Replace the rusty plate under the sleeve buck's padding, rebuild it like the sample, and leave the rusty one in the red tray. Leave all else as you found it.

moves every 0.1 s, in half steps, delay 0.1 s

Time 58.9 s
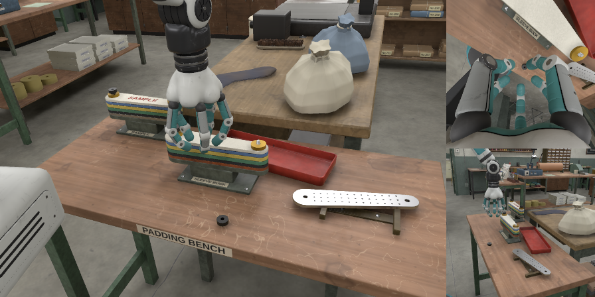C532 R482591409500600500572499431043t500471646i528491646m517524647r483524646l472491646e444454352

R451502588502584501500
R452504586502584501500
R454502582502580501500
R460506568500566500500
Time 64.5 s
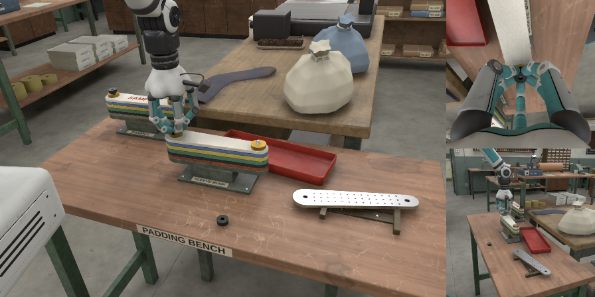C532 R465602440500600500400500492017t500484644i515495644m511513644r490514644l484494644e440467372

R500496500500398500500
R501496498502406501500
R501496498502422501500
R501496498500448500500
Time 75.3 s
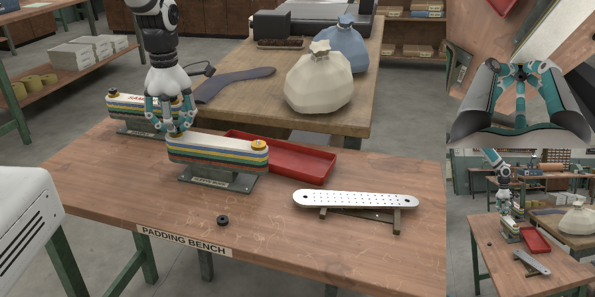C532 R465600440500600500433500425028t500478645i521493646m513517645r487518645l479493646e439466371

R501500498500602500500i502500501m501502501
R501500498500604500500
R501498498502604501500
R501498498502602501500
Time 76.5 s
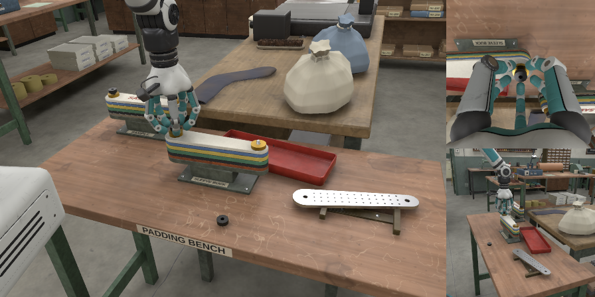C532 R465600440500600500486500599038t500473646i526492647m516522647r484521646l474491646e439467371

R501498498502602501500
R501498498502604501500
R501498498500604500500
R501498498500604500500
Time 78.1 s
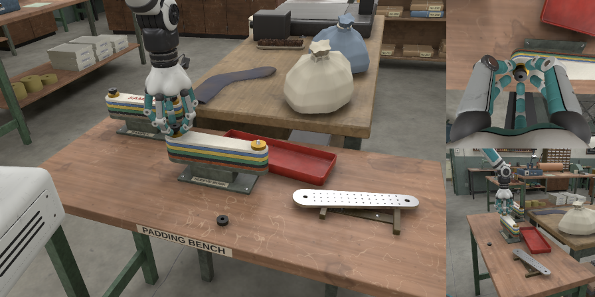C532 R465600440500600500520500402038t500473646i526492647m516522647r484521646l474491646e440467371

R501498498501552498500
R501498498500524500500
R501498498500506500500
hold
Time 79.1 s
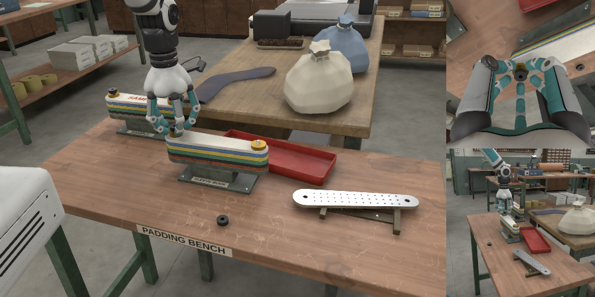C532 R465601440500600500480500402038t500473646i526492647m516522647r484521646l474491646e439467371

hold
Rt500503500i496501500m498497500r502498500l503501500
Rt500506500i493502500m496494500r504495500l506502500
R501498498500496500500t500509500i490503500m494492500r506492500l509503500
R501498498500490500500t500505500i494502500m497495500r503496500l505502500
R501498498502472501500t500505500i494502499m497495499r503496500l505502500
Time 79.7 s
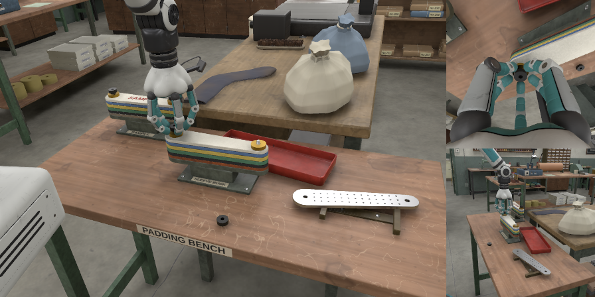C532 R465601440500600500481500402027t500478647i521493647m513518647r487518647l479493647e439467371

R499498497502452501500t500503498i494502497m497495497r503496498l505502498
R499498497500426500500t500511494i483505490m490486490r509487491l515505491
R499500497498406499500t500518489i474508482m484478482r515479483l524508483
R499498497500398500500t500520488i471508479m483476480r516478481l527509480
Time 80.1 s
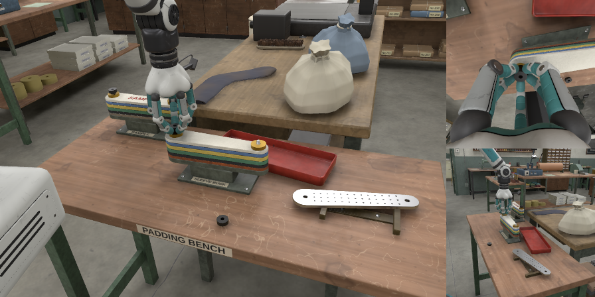C532 R465601440500600500516500401020t500482646i517495647m511515646r490514646l483494646e439467371

R499496497500398500500i472508480l525510482
R501496498500398500500
R499496497500396500500m485476481
R499496497500396500500i472507480
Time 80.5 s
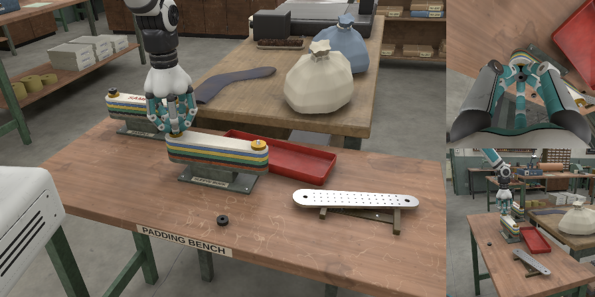C532 R465601440501600500574499432018t500483645i517496646m509515646r491513645l485494645e439467371

R499496497499398502500
R499496497499398502500r515479483l524511483
R499496497500396500500
R499496497500396500500
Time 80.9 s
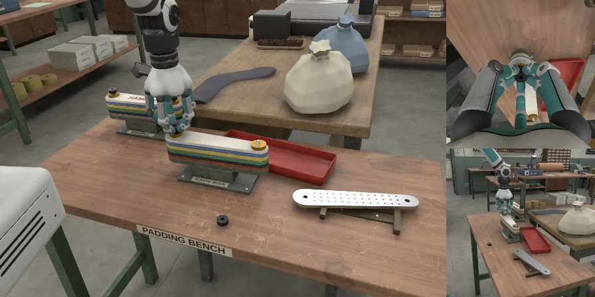C532 R465601440500600500600500503018t500483645i516496646m509515646r491513645l484494645e440467371

R499496497498396499500
R499496497498398499500
R499496497500398500500
R499496497500396500500
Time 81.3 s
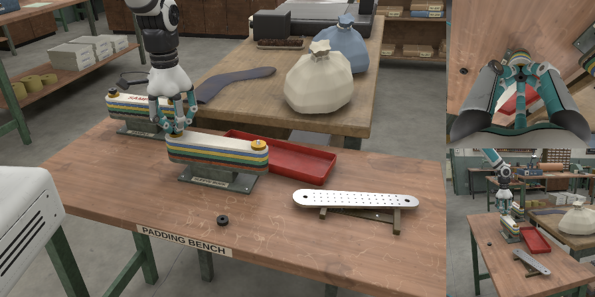C532 R465601440500600500562500578018t500483645i516496646m509515646r491514645l484494645e439467371

R499496497500396500500i472506481m486475481
R499496497500396500500
R499496497500398500500
R499496497500398500500
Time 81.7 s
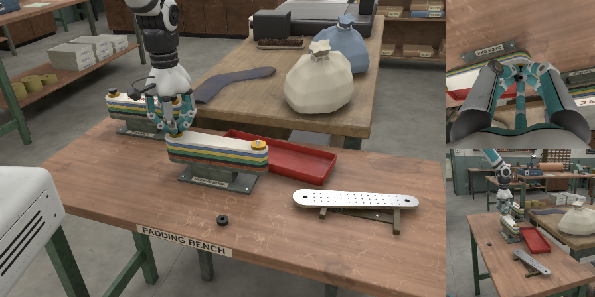C532 R465601440500600500490500599018t500483645i516495646m510514646r491513645l484494645e440467371

R499496497498396499500l524512482
R499496497498396499500
R499496497500396500500
R500496496500398500500
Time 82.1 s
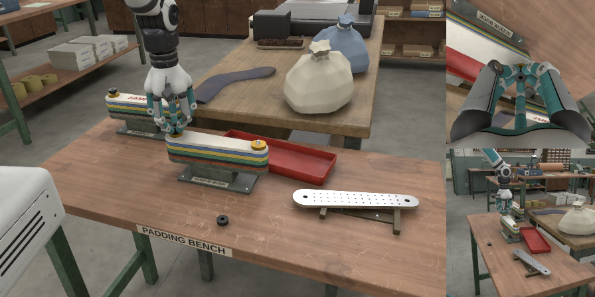C532 R465601440500600500424501564018t500483645i516495646m511514646r491513645l484495645e439467372

R500496496500398500500
R499496497500396500500
R499496497500396500500m483477481l524511482
R500494496500396500500
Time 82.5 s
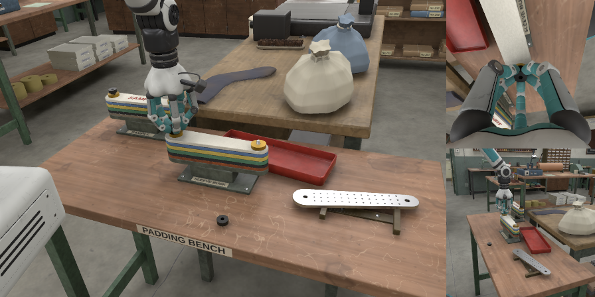C532 R465601440500600500400500493018t500483645i516495646m511514646r491514645l484495645e439467371

R500494496500398500500
R499494497500406500500
R499492497500424500500
R499492497500448500500
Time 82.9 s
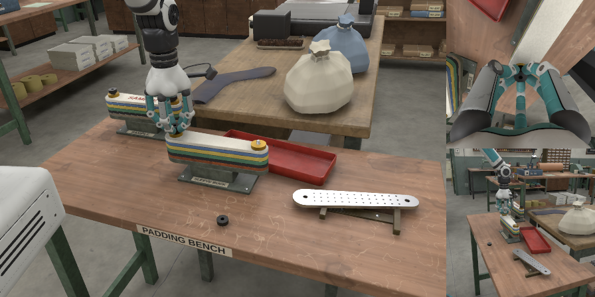C532 R465601440500600500431500427018t500483646i516495646m510514646r491513645l484495645e439466371

R499492497500476500500
hold
hold
Rt500511494i483504491m491486491r508487492l514507492
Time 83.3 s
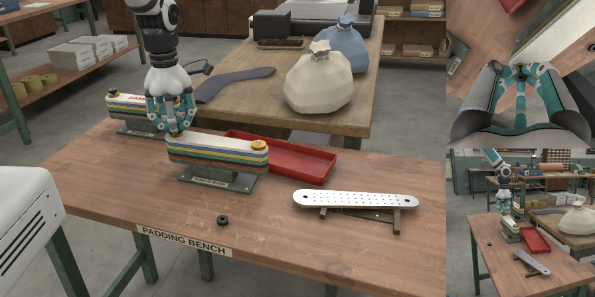C532 R465601440500600500451500413018t500483646i516495646m510514646r491513645l484495645e439466371

Rt500501499i498500499m499499499r501499499l501501499
Rt500499500i501500500m500501500r500501500l499500500
R501494498r500501500
R501496498500504500500t500500499i500500499m500500499r500500499l500500499
R501498498500510500500t500500499i500500499m501500499r499500499l500500499
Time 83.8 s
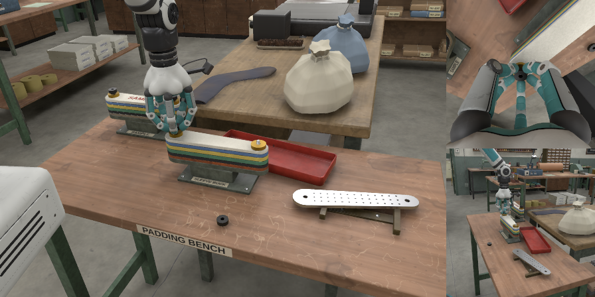C532 R465600440500600500450500413022t500480646i519494647m511516646r490515646l482494646e439466371

R501498498500528500500t500496499i503499499m503503499r497503499l496499499
R501498498502550501500t500492500i508497499m505506500r494507500l492498500
R501498498502574501500t500492501r495506501l493498501
R502498496500594500500t500496501i505498500
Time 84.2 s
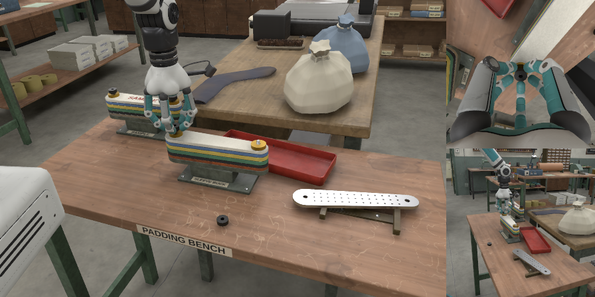C532 R465600440500600500433500425029t500477645i521493646m513518645r488518645l479493645e439466371

R501498498500602500500i502500501m501501501
R499498497500602500500i500500501r499501501
R499500497500602500500
R501500498500602500500
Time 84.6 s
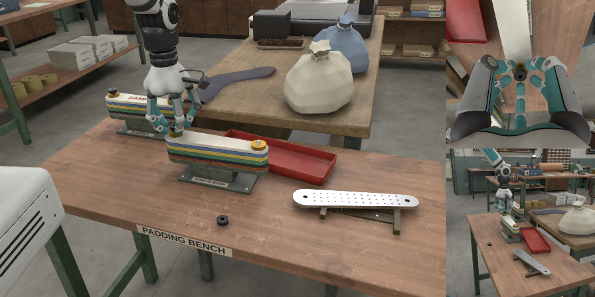C532 R465600440500600500400500498038t500472646i526492647m516522647r484522646l475492646e439466371

R501498498500604500500
R501498498500604500500
R501498498500602500500
R501498498500602500500
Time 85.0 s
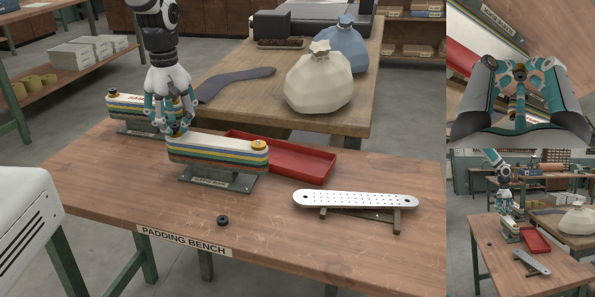C532 R465600440500600500427500568039t500472646i526492647m516522647r484522647l475492646e439466371

R501498498500604500500
R499498497500604500500
R499500497502602501500
R501500498503602499500
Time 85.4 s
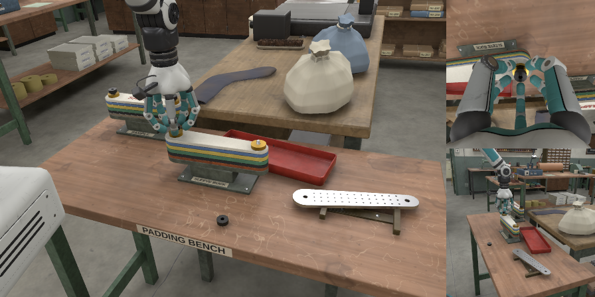C532 R465600440500600500495500600039t500472646i526492647m516522647r484522647l475492646e439466371

R501498498500604500500
R501498498500604500500
R501498498500602500500
R499498497500602500500
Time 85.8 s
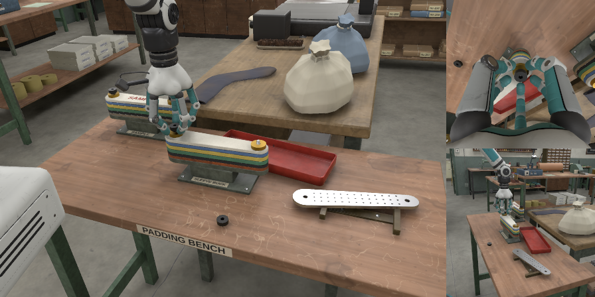C532 R465600440500600500566500575039t500472646i526492647m516522647r484522647l475492646e439466371

R501498498500602500500
R501498498502602501500
R501500498502604501500
R501498498500604500500
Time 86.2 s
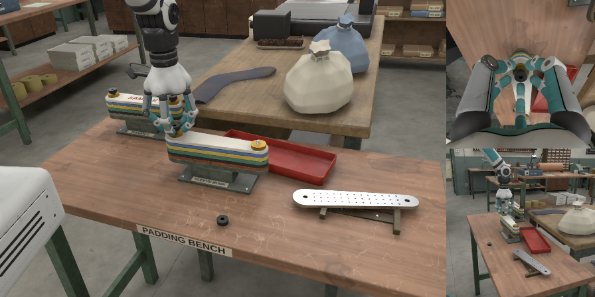C532 R465600440500600500600500508039t500472646i526492647m516522647r484522647l475492646e439466371

R501498498500602500500
R499498497500602500500
R499500497500604500500
R501498498501604498500
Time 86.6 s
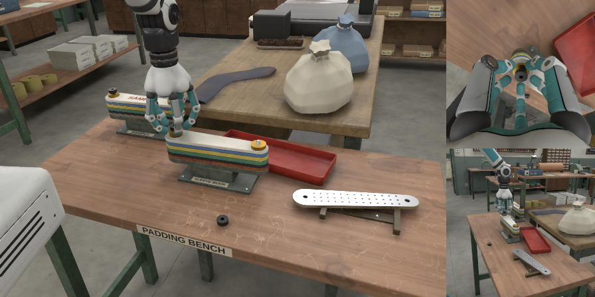C532 R465600440500600500577500437039t500472646i526492647m516522647r484522647l475492646e439466371

R501498498501602498500
R501498498500602500500
R501500498500594500500
R501498498500576500500
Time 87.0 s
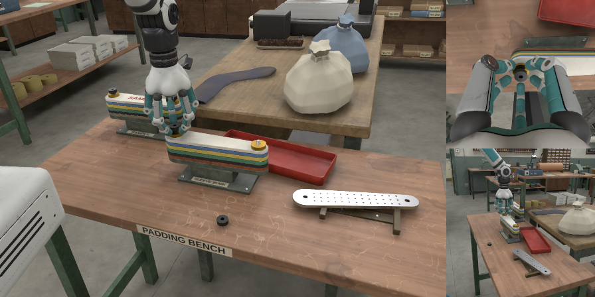C532 R465600440500600500512500401039t500472646i526492647m516522647r484522647l475492646e439467371

R499498497502552501500
R501498498502524501500
R501498498500506500500
hold
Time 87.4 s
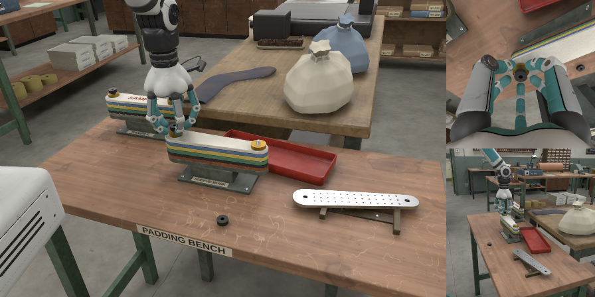C532 R465600440500600500480500402039t500472646i526492647m516522647r484522647l475492646e440466371

hold
Rt500503500i497501500m498497500r502497500l502501500
Rt500506500i494502500m496495500r504494500l505502500
R502498496500496500500t500509500i491503500m494492500r506492500l509503500
R502498496500490500500t500508500i495502500m497496500r503495500l509503500
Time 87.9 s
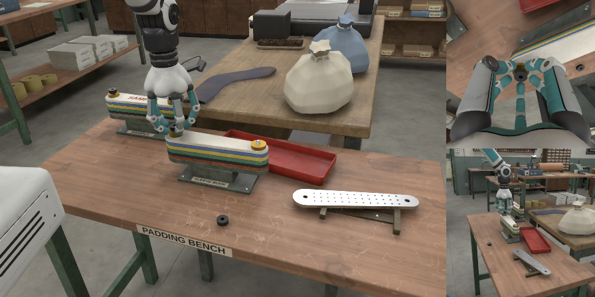C532 R465600440500600500481500402033t500475647i524492647m514520647r486520647l476492646e439467371

R499498497500472500500i495502500m497495500r503495500l505501500
R499500497500450500500t500501499i498501499m499498499r501498499l501500499
R499500497500426500500t500508495i487504493m492490493r508489493l510504494
R499500497500408500500t500514492i479506487m487483487r513483487l519507488
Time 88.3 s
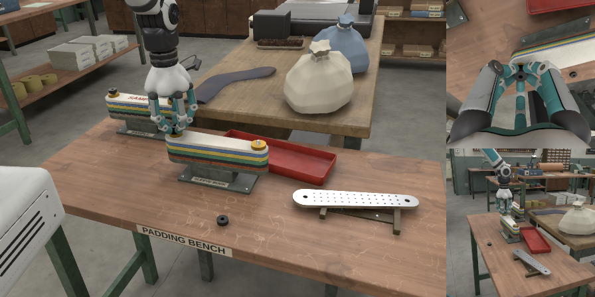C532 R465600440500600500502500400022t500481647i519494647m511515647r489515647l482494647e439466371

R499498497500400500500t500518489i475507483m485480484r516480483l523508484
R499496497500396500500t500519489i473508481m484479482r517479482l524507483
R499496497500396500500t500519488i472509480m483478481r517478481l525507482
R499496497500396500500l525506483
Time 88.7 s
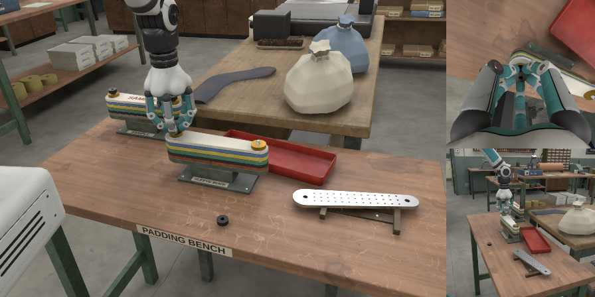C532 R465601440500600500567499426018t500483645i517494646m510513646r490513646l484496645e439467371

R499496497500396500500i473509481
R499496497499398502500
R499496497499398502500
R499496497500396500500
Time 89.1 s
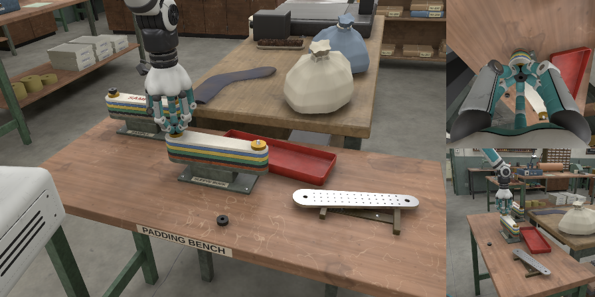C532 R465601440500600500600500494018t500483645i517494646m510514646r489513646l484496645e439466371

R499496497500396500500
R499496497500396500500
R499496497500398500500t500518489i474510481m484477481r519479481l525505483
R499496497500398500500
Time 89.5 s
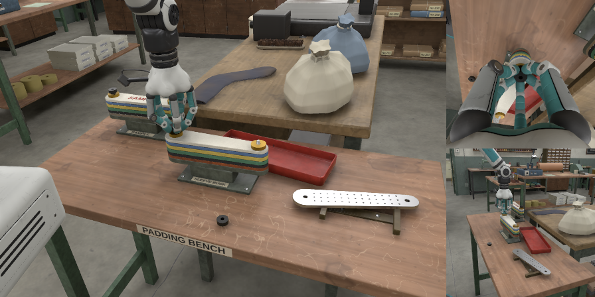C532 R465601440500600500582500558018t500483645i516494646m510514646r489513646l484496645e439466371

R499496497498396499500
R499496497498396499500
R499496497500398500500
R499496497499398502500
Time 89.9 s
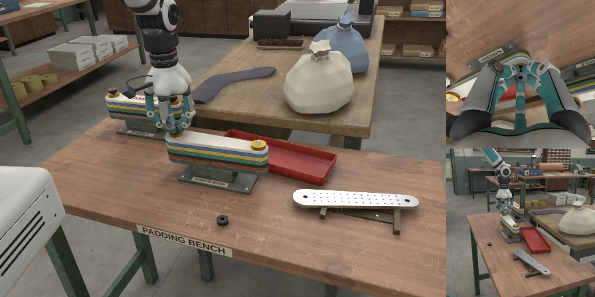C532 R465601440501600500509500600018t500483645i517494646m510513646r489513646l484496645e439466371

R499496497498396499500
R499496497500396500500
R499496497500396500500
R500496496500398500500
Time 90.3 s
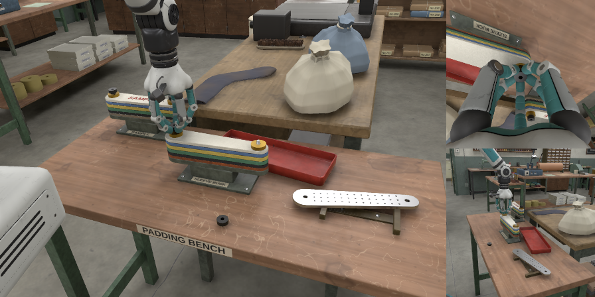C532 R465600440500600500437500577018t500483645i517494646m510513646r489513646l484495645e439466371

R499496497500398500500r520479481l526504483
R499496497500396500500
R500496496500396500500
R500496496500398500500
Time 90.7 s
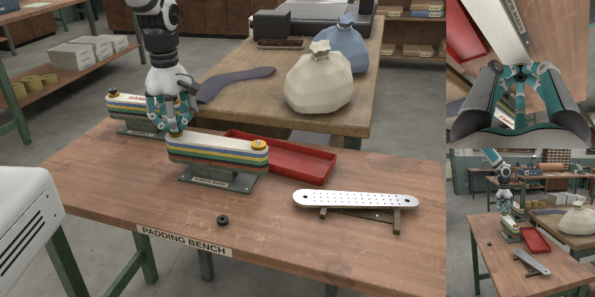C532 R465600440500600500402500521018t500483645i517494646m510513646r490513646l484495645e439466371

R499494497500398500500
R499494497500396500500
R499494497500404500500
R501492498500424500500
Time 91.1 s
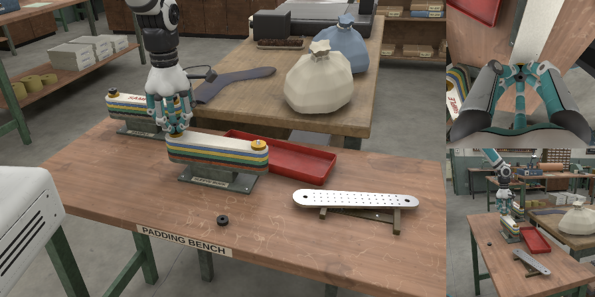C532 R465600440500600500421500439017t500483646i517494646m510513646r490513646l484495645e439466371

R501492498500448500500
hold
R499492497501494498500r520480481
hold
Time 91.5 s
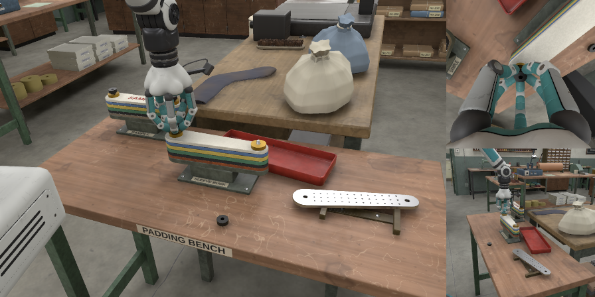C532 R465600440500600499451500413018t500483646i517494646m510513646r490513646l484495645e439466371

hold
Rt500511494i484506491m490487491r512489491l515502492
Rt500501499i498501499m499499499r501499499l502500499
R501494498502502501500t500499500i501500500m500501500r499500500l499500500
R501494498r499500500
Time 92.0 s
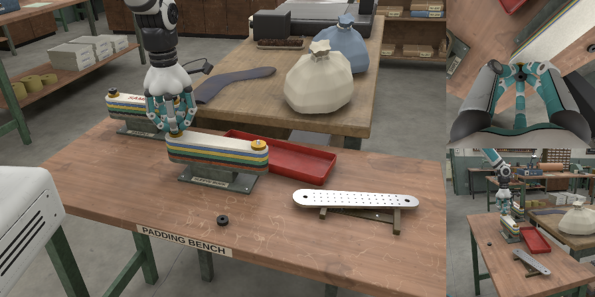C532 R465600440501600500451500413019t500482646i518494647m510513646r490514646l484495646e439466371

R501494498500504500500t500500499i500500499m500500499r500500499l500500499
R501496498500510500500t500499499i500500499m500500499r500501499l500500499
R501498498500528500500t500496499i503499499m503503499r498504499l497498499
R501500498500550500500t500492500i507498500m505507500r495508500l493497500
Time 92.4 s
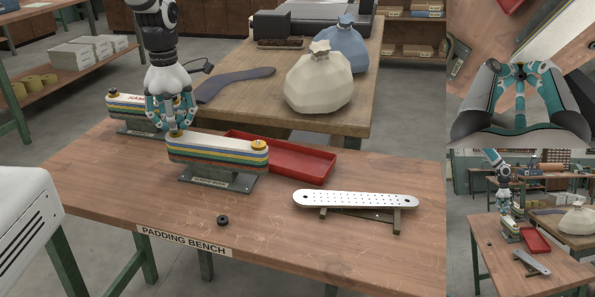C532 R465600440501600500448500415023t500480646i519493646m511515646r488515646l482495646e439466371

R499500497500574500500t500494501r496506500l491496500
R499500497500592500500i504499501m503505501r498504501l495498501
R501498498500600500500
R501498498500602500500
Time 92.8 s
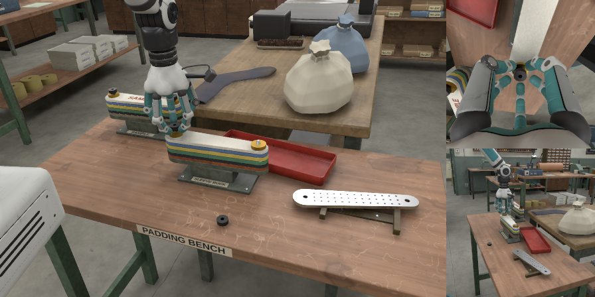C532 R465600440501600500413500452037t500473646i525492646m516521646r484521646l474491645e439466371

R501498498502604501500
R499498497502604501500
R501498498500604500500
R501498498500602500500
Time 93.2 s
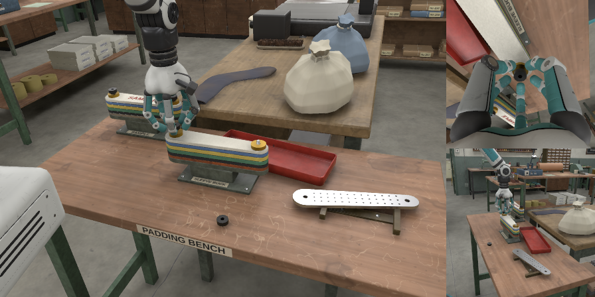C532 R465600440500600500406500535038t500473646i526492647m516522646r484522647l474491646e439466371

R501500498500602500500
R499500497500604500500
R501498498500604500500
R501498498502602501500
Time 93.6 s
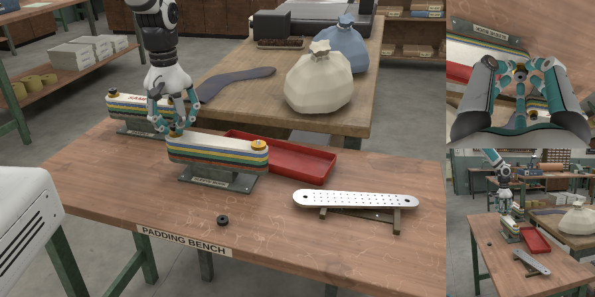C532 R465600440500600500449500586038t500473646i526492647m516522646r484522647l474491646e439466371

R501498498502602501500
R502498496500604500500
R501498498500604500500
R499500497500602500500
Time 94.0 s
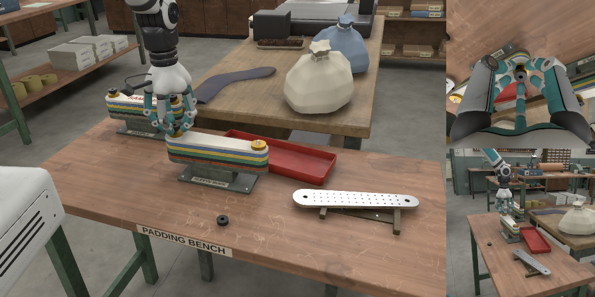C532 R465600440500600500533500594038t500473646i526492647m516522646r484522647l474491646e439466371

R499500497500602500500
R501498498500604500500
R501498498502604501500
R501498498502602501500
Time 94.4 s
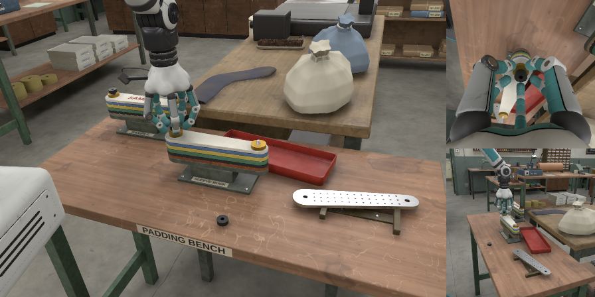C532 R465600440500600500589500545038t500473646i526492647m516522646r484522647l474491646e439466371

R501498498500602500500
R501498498500604500500
R499500497500604500500
R499498497500602500500
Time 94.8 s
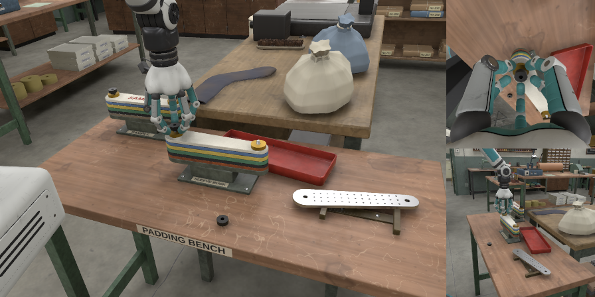C532 R465600440500600500595500470038t500473646i526492647m516522646r484522647l474491646e439466371

R501498498501602498500
R501498498501604498500
R501498498500604500500
R501498498502602501500
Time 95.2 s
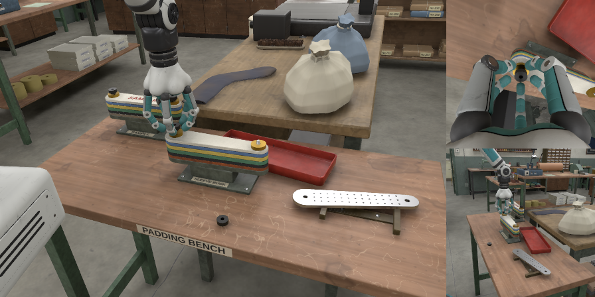C532 R465600440500600500548499412038t500473646i526492647m516522646r484522647l474491646e439466371

R501500498502594501500
R499498497500576500500
R501498498500552500500
R501498498500524500500
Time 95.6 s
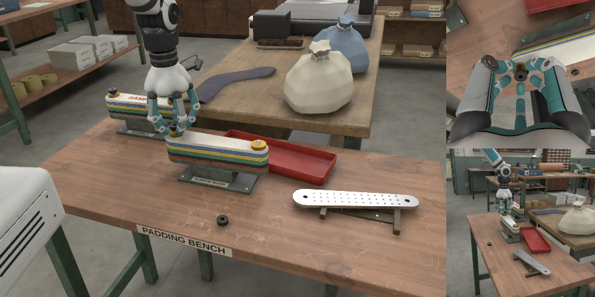C532 R465600440500600500487500401038t500473646i526492647m516522646r484522647l474491646e439466371

hold
hold
Rt500501500i498501500m500499500r501499500
Rt500504500i495502500m498497500r503496500l504501500
R501498498500496500500t500507500i492503500m495494500r505493500l507503500
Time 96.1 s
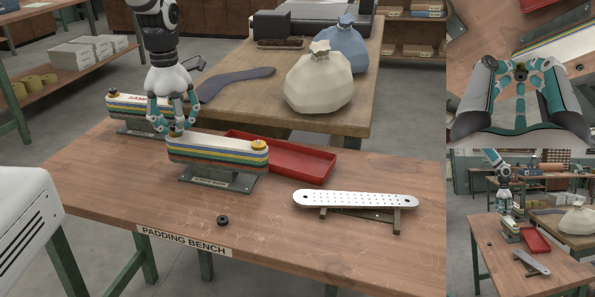C532 R465600440500600500481500402037t500474646i525492647m516522646r485521647l474491646e439466371

R501498498500490500500t500510500i495502500m494492500r506492500l510503500
R499498497500472500500t500504500i494502500m497496500r503496500l504502500
R499498497500452500500t500504500i495501500m497496500r503496500l504502500
R501498498500426500500t500504498i494501497m497495497r504495497l504502498
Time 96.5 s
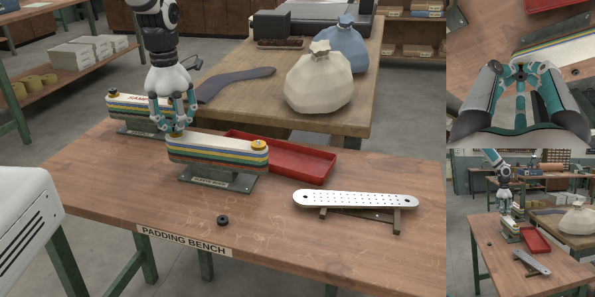C532 R465600440500600500491500400022t500481647i519494647m512516647r489515647l482494647e439466371

R501500498500406500500t500511495i486504492m492488492r509488492l513504493
R501500498500398500500t500516491i479506486m487481486r513482486l521507487
R499498497500398500500t500519488i475507482m485478483r516479482l524508483
R499498497500398500500t500520487i473508480m484477481r517477480l526509481
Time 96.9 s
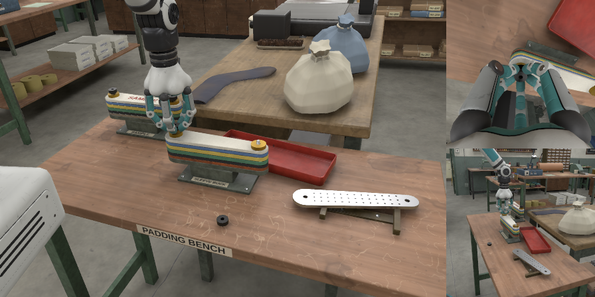C532 R465600440500600500560499420018t500483646i517495646m510515646r490513646l484494646e439466371

R501496498500396500500m484476481l524509483
R501496498500396500500t500519488i473507481m485476481
R501496498500396500500l524510483
R501496498499396502500
